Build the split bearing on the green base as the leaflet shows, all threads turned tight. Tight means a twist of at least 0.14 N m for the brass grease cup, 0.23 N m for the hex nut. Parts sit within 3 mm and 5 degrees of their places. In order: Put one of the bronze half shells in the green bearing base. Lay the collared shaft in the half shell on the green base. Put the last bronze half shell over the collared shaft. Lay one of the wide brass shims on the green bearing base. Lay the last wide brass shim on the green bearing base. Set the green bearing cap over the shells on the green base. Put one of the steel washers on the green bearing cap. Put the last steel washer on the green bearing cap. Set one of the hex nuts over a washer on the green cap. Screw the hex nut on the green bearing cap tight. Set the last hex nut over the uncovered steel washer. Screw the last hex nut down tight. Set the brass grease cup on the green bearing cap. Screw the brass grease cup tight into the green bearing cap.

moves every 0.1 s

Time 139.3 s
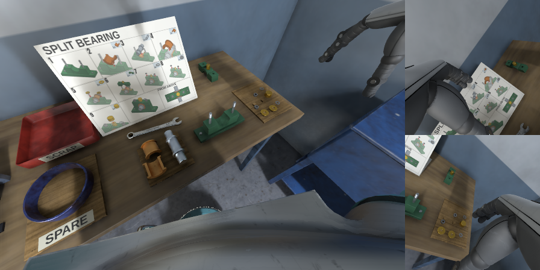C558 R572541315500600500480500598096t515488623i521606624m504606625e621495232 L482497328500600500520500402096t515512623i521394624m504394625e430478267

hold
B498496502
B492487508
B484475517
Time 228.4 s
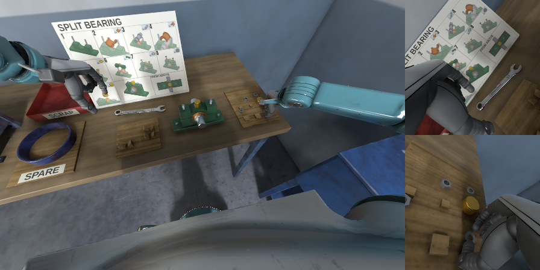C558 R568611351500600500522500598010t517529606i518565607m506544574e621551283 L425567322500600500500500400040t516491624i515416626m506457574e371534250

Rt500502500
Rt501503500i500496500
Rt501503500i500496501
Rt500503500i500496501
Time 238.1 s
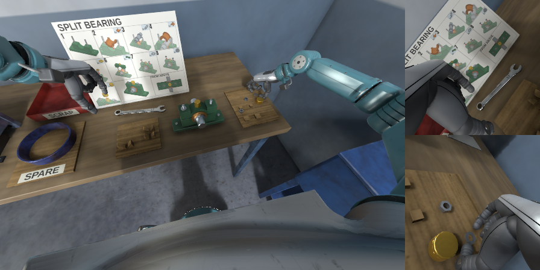C558 R561611377500600500430500571018t517524607i517569608m506544574e609556296 L425567322500600500500500400040t516491624i515416626m506457574e371534250

R500503500t500503500i500497500
Rt500505500i500495500
hold
Ri500495501
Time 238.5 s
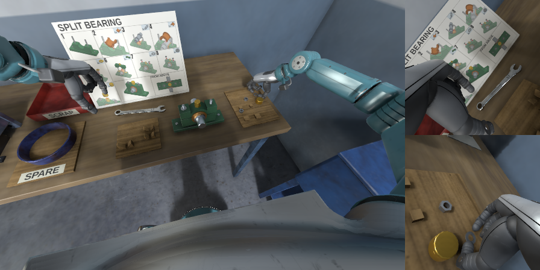C558 R562611377500600500430500571012t517528607i517565607m506544574e609556296 L425567322500600500500500400040t516491624i515416626m506457574e371534250

Rt500502500i500495501
Rt500502500i500495500
R500501499t500503500i501495500
Rt500503500i500495500
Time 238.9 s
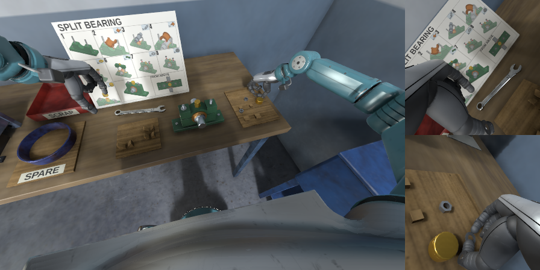C558 R561611377499600500430500572006t517531607i518560608m506544574e609556296 L425567322500600500500500400040t516491624i515416626m506457574e371534250

Rt500501500i500499500
Rt500501498i500498498m500500499
Rt501503497i501496497m500500497
Ri501496498
Rt500504498i501495498m500500497
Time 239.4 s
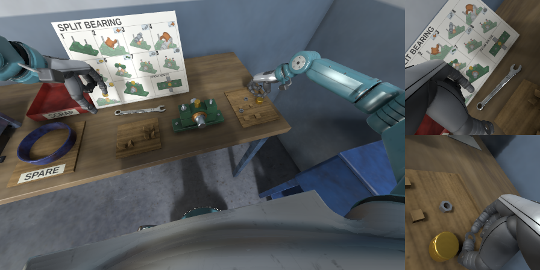C558 R561611377500600500430500572006t518531606i518560608m506544572e609556296 L425567322500600500500500400040t516491624i515416626m506457574e371534250

Rm500500497
Rm500500497
hold
Rm500500497
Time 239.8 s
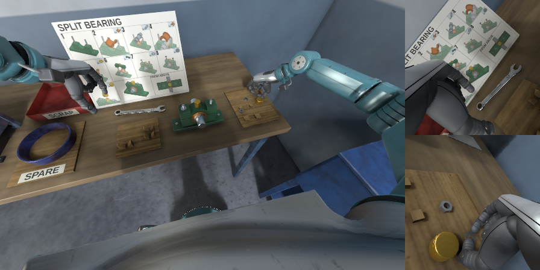C558 R561611377500600500430500572006t518531607i518560608m506544568e609556296 L425567322500600500500500400040t516491624i515416626m506457574e371534250

R500499500
R500496500m500500497
R499491500
R494483497m500501497
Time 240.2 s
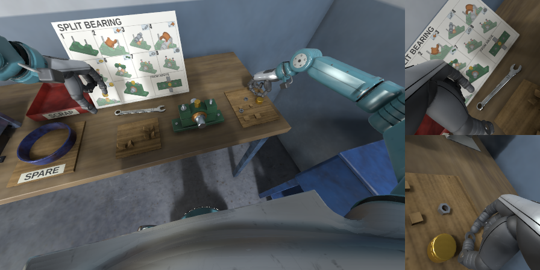C558 R561609377500600500430500572006t518531607i518561608m506544565e609555296 L425567322500600500500500400040t516491624i515416626m506457574e371534250

R488478492500501500500
R477476485500504499500
R466476479500507500500
R461477475500507500500
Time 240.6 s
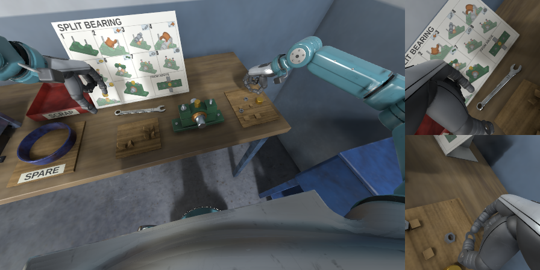C558 R552600371500600500434500575006t518531607i518561608m506545563e611552295 L425567322500600500500500400040t516491624i515416626m506457574e371534250

R461477475499507500500
R461477475499507500500
R460477475500507500500
R460478475500507500500e486495514
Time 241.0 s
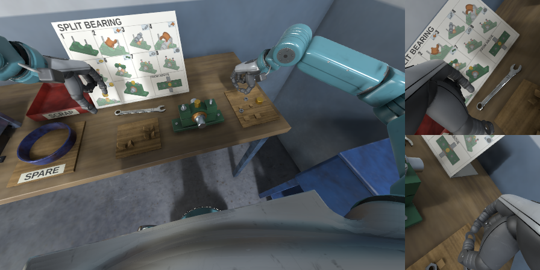C558 R533589358501600500443500582006t518531607i518561608m506545563e608550298 L425567322500600500500500400040t516491624i515416626m506457574e371534250

R460479475500508501500e481494517
R459482474499508501500
R458486474499507500500
R460493475499506500500
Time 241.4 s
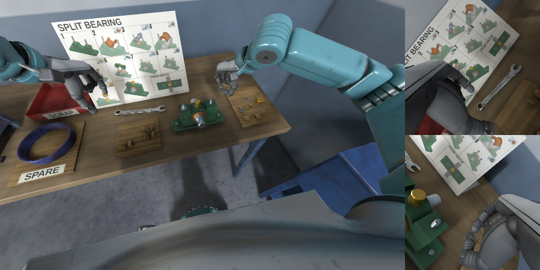C558 R516582347500600500452500588006t518531607i518561608m506545563e598549306 L425567322500600500500500400040t516491624i515416626m506457574e371534250

R465499477500506500500
R476506484500504500500
R486510491
R494508496
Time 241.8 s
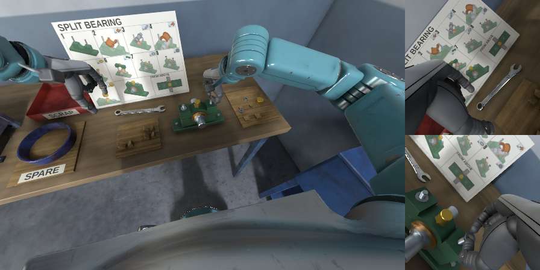C558 R506584341501600500457500590006t518531607i518561608m506545563e589551311 L425567322500600500500500400040t516491624i515416626m506457574e371534250

hold
R500501500
hold
hold
R501500499500501500500
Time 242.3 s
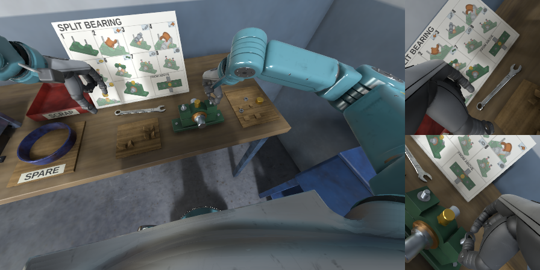C558 R506585341500600500457500590006t518531607i518561608m506545563e588552311 L425567322500600500500500400040t516491624i515416626m506457574e371534250

R501501498
R500502499
R500502500
R500503500
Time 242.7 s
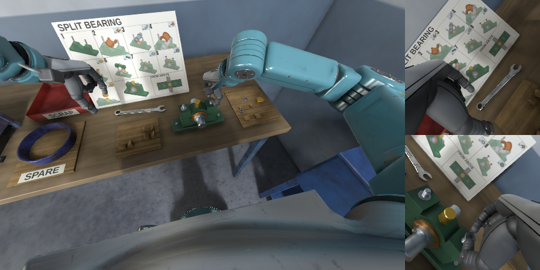C558 R507585341500600500457500590006t518531607i518561608m506545563e589552311 L425567322500600500500500400040t516491624i515416626m506457574e371534250

R500503500
R500504500
R500505500
R500506500
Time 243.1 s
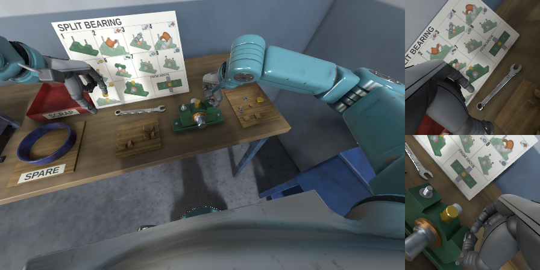C558 R506587341500600500457500590006t518531607i518561608m506545563e589553311 L425567322500600500500500400040t516491624i515416626m506457574e371534250

R500506500
R500506500
R500505500
R500503500
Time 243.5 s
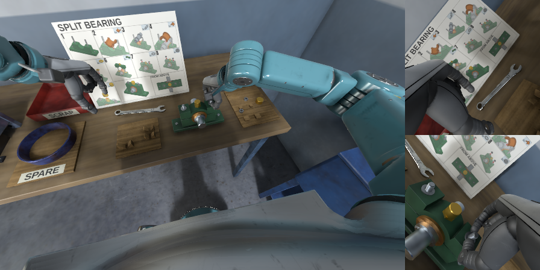C558 R506589341500600500457500590006t518531607i518560608m506545563e589554310 L425567322500600500500500400040t516491624i515416626m506457574e371534250

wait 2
Rt499501499i500497499
Rt500501500i500499500
Rt500499500i500501500
Rt500498500i500502500
Rt500497500i500503500
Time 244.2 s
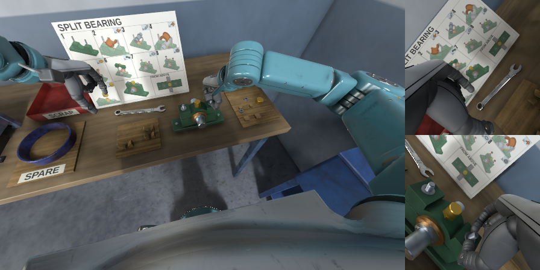C558 R506590341500600500457500590008t518530606i518561607m506545563e589554310 L425567322500600500500500400040t516491624i515416626m506457574e371534250

Rt500496500i500504500
Rt499494500i499508500m500499504
Rt499494500i499508500m500498507
Ri499507501m500498507
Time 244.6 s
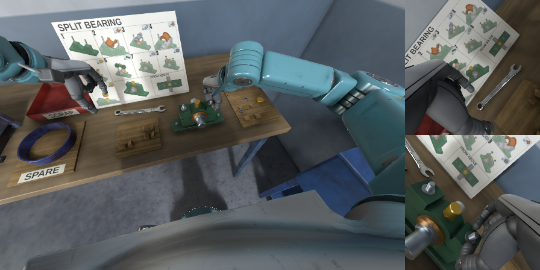C558 R506590341500600500457500590017t517524606i518569607m506543568e589554310 L425567322500600500500500400040t516491624i515416626m506457574e371534250

Ri499504501m500500506
R501495501t500501500i500500501m500501505
R502486502t500505499i500496500m500501501
R508480506500504500500t500505499i501495499m500500497e504486502
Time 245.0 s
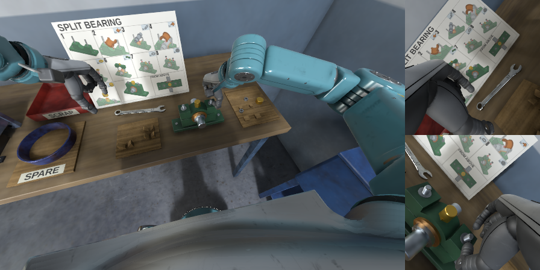C558 R507586341500600500458500591015t517526606i517568607m506544572e589553310 L425567322500600500500500400040t516491624i515416626m506457574e371534250

R519480512500511500500t500504499i500496499
R530488518500517500500t500499501i500501501m500500503
R538499523500520500500t500498501
R541510526500522500500
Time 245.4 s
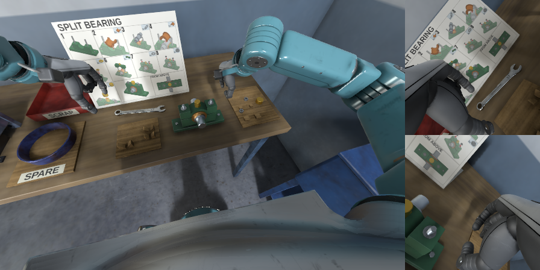C558 R521582350500600500482500598014t517526606i518567608m506543574e594549309 L425567322500600500500500400040t516491624i515416626m506457574e371534250

R540518525500523500500
R539523524500524499500
R538525524500523499500
R536525523501521500500e507505494
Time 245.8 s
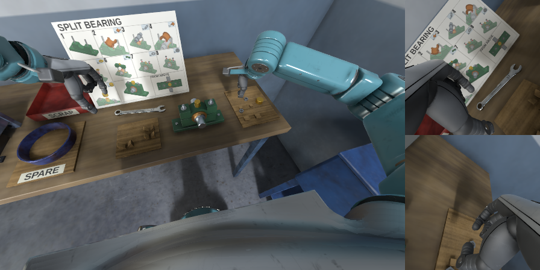C558 R537592360500600499516501599015t517526606i518568608m506543574e599553305 L425567322500600500500500400040t516491624i515416626m506457574e371534250

R534525521501521500500
R529524518501518499500
R520523512500512499500
R512520507500506500500
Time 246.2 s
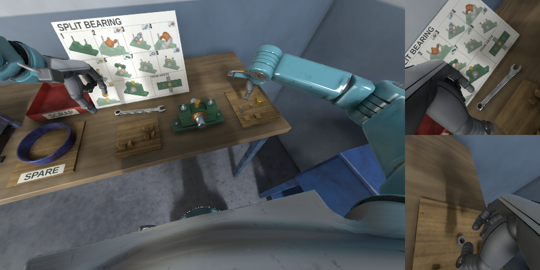C558 R548602367500600499538501593015t517526606i518568608m506543574e600555303 L425567322500600500500500400040t516491624i515416626m506457574e371534250

R506519504
R503514502
R500507500
hold
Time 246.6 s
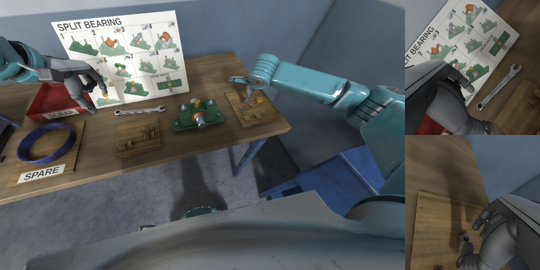C558 R549607367500600500539500592015t517526606i518568608m506543574e600558303 L425567322500600500500500400040t516491624i515416626m506457574e371534250

hold
hold
R500504500500499500500
R499508500
R499509500
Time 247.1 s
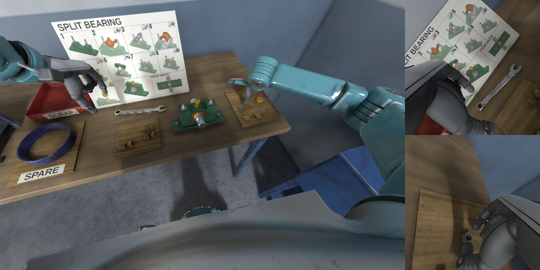C558 R549609367500600500538500593015t517526606i518568608m506543574e600558302 L425567322500600500500500400040t516491624i515416626m506457574e371534250

R499507500
R500504500
hold
hold
Rt500505500i500495500
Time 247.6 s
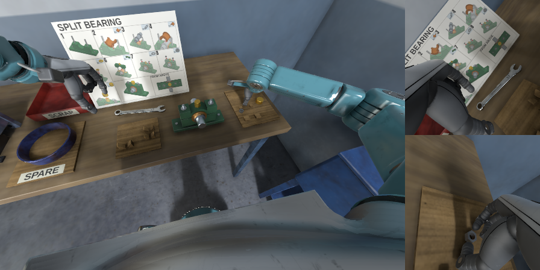C558 R549611367500600500538500593015t517526606i518568608m506543574e600559302 L425567322500600500500500400040t516491624i515416626m506457574e371534250

hold
Ri500495500
Ri501495500
Rt501502500i501495500
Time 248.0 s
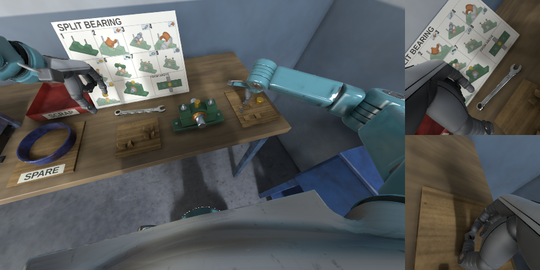C558 R549611367500600500538500593007t517531607i518562608m506543574e600559302 L425567322500600500500500400040t516491624i515416626m506457574e371534250

Ri501495500
Rt500499499i500499499
Rt500502498i500497497m500500498
Rt500505497i501495496m500500497
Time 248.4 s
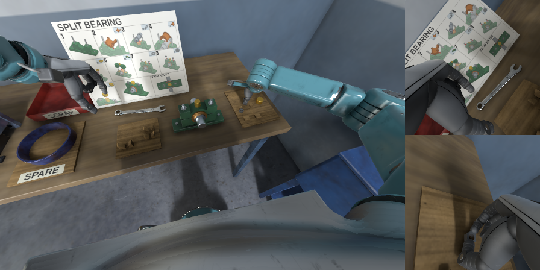C558 R549610367500600500538500593006t518531606i518559607m506544573e600559302 L425567322500600500500500400040t516491624i515416626m506457574e371534250

Rm500500497
Rt500506498i501493497m500500497
Rm500500497
Rm500500497
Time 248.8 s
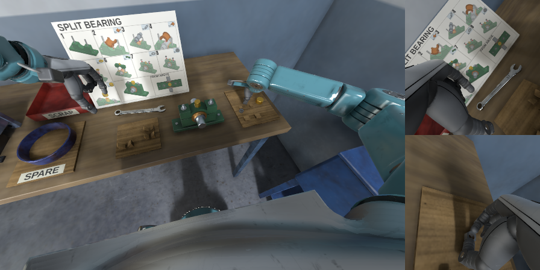C558 R549610367500600500538500593005t518532606i518560608m506544569e600559302 L425567322500600500500500400040t516491624i515416626m506457574e371534250

Rm500500497
hold
R499495500m500500497
R497485499
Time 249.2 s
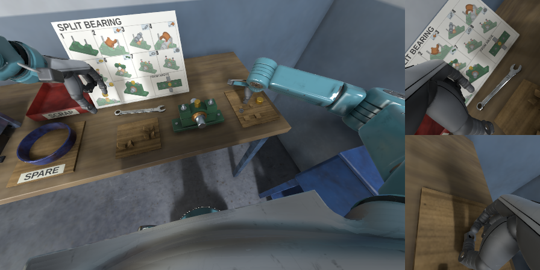C558 R549609367500600499538500593005t518532607i518560608m506544566e600559302 L425567322500600500500500400040t516491624i515416626m506457574e371534250

R491476496501496500500m500500497
R483472491500488500500e502487503
R475470488500482500500e502486503
R467469484500478500500m500501499e498487505
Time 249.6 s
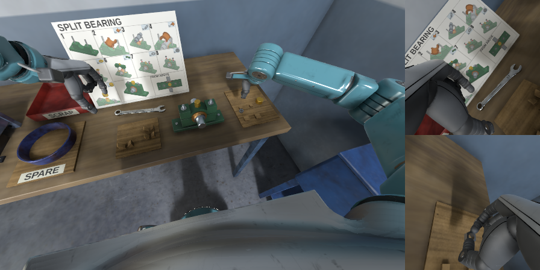C558 R540597363500600500519500598005t518532607i518560608m506544564e600554304 L425567322500600500500500400040t516491624i515416626m506457574e371534250

R462469482500476500500
R461469481499475500500
R461472481499475500500
R459477480500475500500
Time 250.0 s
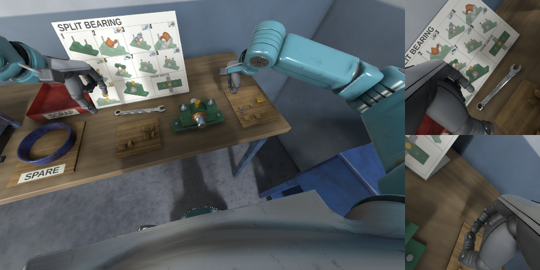C558 R524585355501600500482500598005t518532607i518560608m506545563e597550307 L425567322500600500500500400040t516491624i515416626m506457574e371534250

R458483479500474501500
R457489479499472501500e485495509
R457494479499471500500
R456498479500471500500
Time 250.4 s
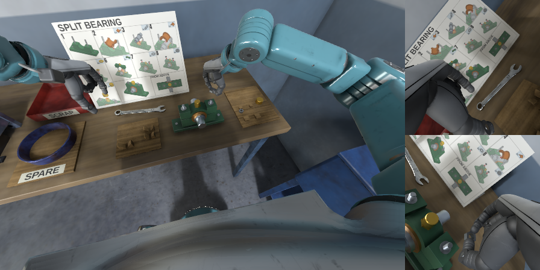C558 R505580346501600500444501583005t518532607i518560608m506545563e590548311 L425567322500600500500500400040t516491624i515416626m506457574e371534250

R455500478500471501500
R455500478500471501500
R461501480500473500500
R470502485500477500500
